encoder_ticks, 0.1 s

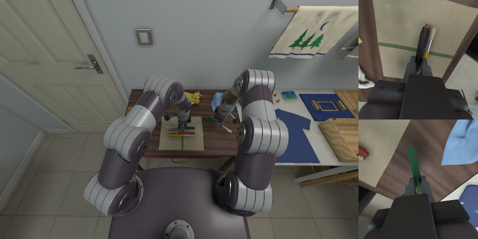R joints 8 43 29 83 0 25 -55, 477 -247 859, 1 0 -100, 73 -68 1, 17. L joints -29 50 19 85 -1 26 -61, 444 -19 853, 1 0 -100, -100 1 -1, 17. Torso joints 756. Base. Head 0 57. Camera 13 -1 1618, 54 0 -84, 0 -100 0
2138,2533,2376,2992,2051,2331,1419,17,1721,2615,2268,3011,2035,2339,1355,17,756,0,0,2048,2049,2700

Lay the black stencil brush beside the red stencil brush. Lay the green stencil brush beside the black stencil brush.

2147,2505,2395,3029,2051,2310,1313,11,1710,2615,2278,3019,2039,2322,1363,11,755,0,0,2048,2050,2700
